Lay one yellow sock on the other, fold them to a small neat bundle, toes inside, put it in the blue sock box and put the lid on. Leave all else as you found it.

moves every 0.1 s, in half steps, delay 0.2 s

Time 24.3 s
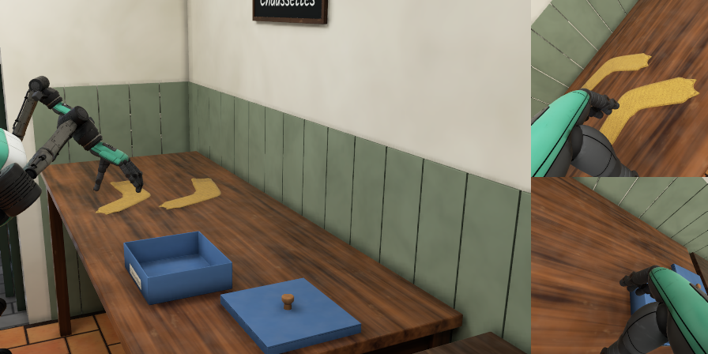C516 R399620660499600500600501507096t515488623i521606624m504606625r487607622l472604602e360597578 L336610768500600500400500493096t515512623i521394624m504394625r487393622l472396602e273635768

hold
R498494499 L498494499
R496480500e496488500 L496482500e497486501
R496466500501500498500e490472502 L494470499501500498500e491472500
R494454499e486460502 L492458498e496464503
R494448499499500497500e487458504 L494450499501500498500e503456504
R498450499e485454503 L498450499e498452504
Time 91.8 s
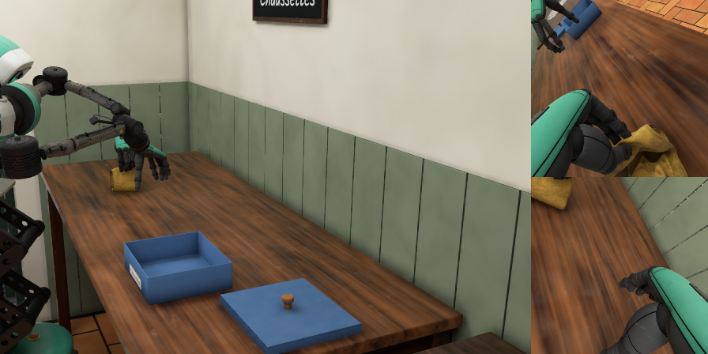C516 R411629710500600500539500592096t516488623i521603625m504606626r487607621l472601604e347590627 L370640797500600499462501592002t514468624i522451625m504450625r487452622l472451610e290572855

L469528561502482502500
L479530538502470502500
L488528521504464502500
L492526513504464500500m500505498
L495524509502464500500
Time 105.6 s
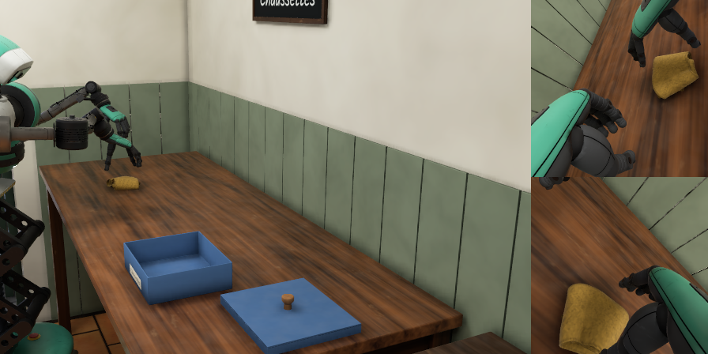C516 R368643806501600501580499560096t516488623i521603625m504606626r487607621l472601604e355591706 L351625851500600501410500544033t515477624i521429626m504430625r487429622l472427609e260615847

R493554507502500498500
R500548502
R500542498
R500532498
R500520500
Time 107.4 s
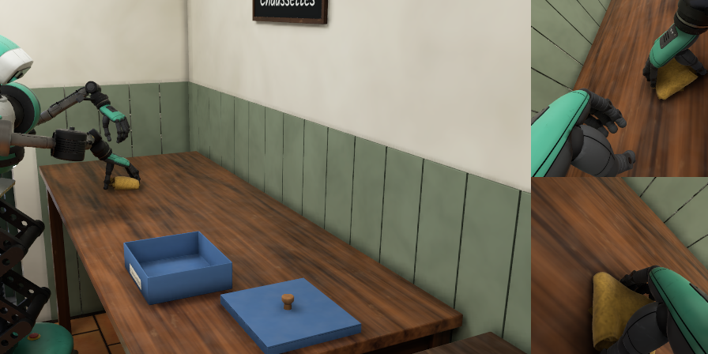C516 R366660809502600502580497560096t515488623i521606624m504606625r487606622l472601604e353600708 L351625851500600501410500544033t515477624i521429626m504430625r487429622l472427609e260615847

Rt500514501i500488500m500488500r500488500l500491503
Rt500513500i500489500m500488500r500488500l500489501
Rt500513500i500488500m500488500r500488500l500487501
Rt500514500i500488500m500488500r500488500l500489500
Rt500515501i500489500m500488500r500488500l500496500
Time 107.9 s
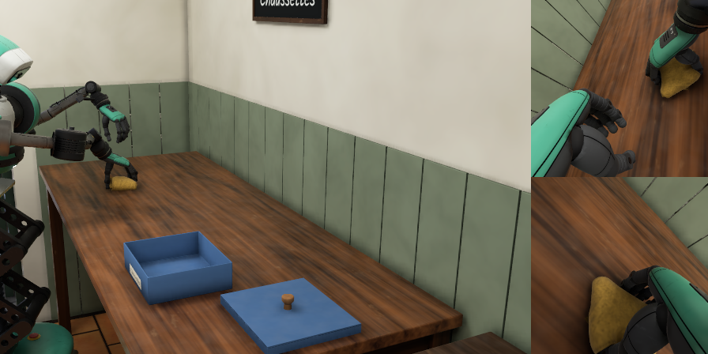C516 R365660809502600502580497560072t515498624i521585625m504587625r488587622l473584610e353600708 L351625851500600501410500544033t515477624i521429626m504430625r487429622l472427609e260615847

R502504500500500498500t500515501i500495500m500495500r500495500l500496500
Rt500514501i500497500m500495500r500495500
R502506500
Rt501511500
Rt501511500
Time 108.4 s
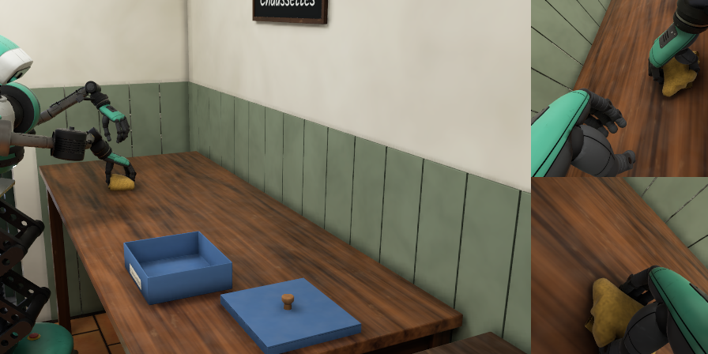C516 R365660809501600502580498560051t514508625i521573626m504574626r488574622l472575610e353600708 L351625851500600501410500544033t515477624i521429626m504430625r487429622l472427609e260615847

Rt501503500i500499500r500499500l500499500
Rt501506499i500496499m500497499r500493500l500493500
Rt501510499i500493499m500495499r500492500l500492500
Rt501513499i500492499m500495499
Rt501514498m500496499
Rt501513498i500495499m500496499r500497500l500497500
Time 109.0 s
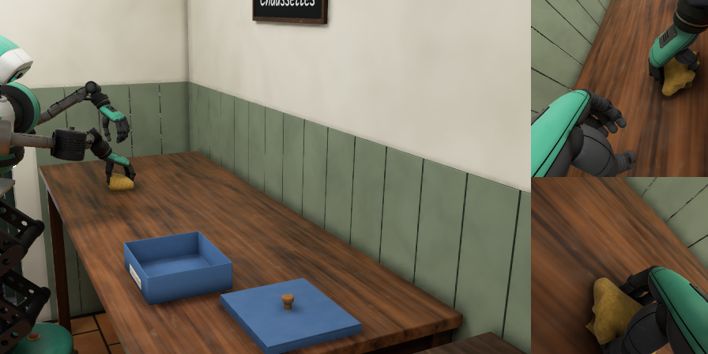C516 R365660809502600502580498560043t515512624i521569625m504570625r488567622l472569610e353600708 L351625851500600501410500544033t515477624i521429626m504430625r487429622l472427609e260615847

Rt500509499m500496500r500496500l500496500
Rt500504500i500498500r500495500l501495500
Rt500502501
Rr500497500l500497500
Rt500501500m500499500r500497500l500497500
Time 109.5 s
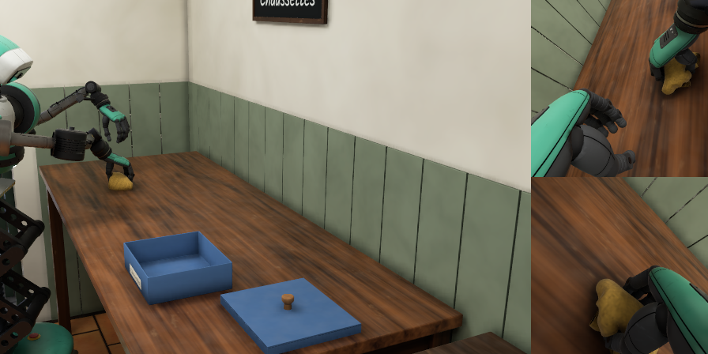C516 R365660809502600502580497560027t516521623i521563624m504564624r487562622l472564610e353600708 L351625851500600501410500544033t515477624i521429626m504430625r487429622l472427609e260615847

Ri500499501
Rt499500500m500499501
hold
Rm500498501r500498499l500498499
R500492500t499501501i500499500m500498500r500497499
R500480498e500510496
R502454498t500503500i500498500m500498500r500497500l500498500e501514492
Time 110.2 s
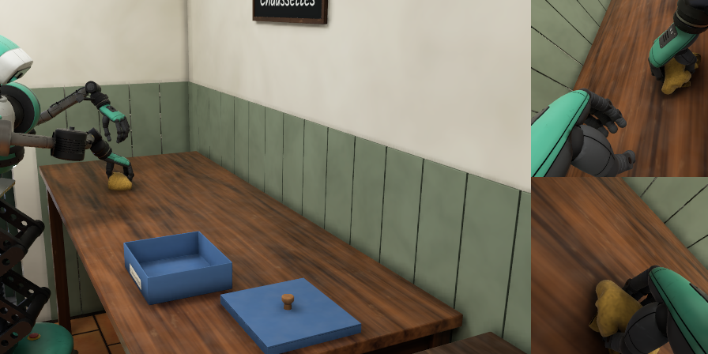C516 R365660809502600502580497560027t516521624i521562626m504562626r487558622l472559609e353600708 L351625851500600501410500544033t515477624i521429626m504430625r487429622l472427609e260615847

R504424496i500497500m500498500l500498500e505494493
R513408489500504500500t500503500m500498500r500498500l500497500e511470491
R529406479498506502500t500503500i500498500m500498500r500498500e516456488
R546414471498508502500i500498500m500498500r500498500l501498500e518436480
R556424464498512502500t499503500i500498500m500498500r500497500l501498500e519426474
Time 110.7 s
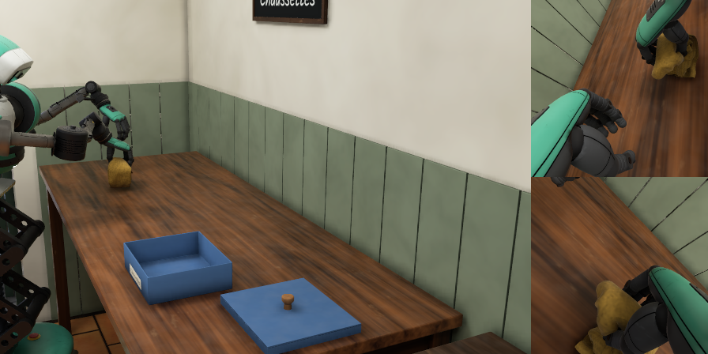C516 R368642807502600502581497559022t516523625i521559626m504559625r487555622l472556609e354598706 L351625851500600501410500544033t515477624i521429626m504430625r487429622l472427609e260615847

R550438468498510502500i500497500m500498500l501498500e513432477
R537458476498508502500t499503500m500498500r500497500l500497500e506454483
R522474486t500503500i500497500m500497500l500497500e503474490
Rt500503499i500497499r500497500l500497500
Rt500503499
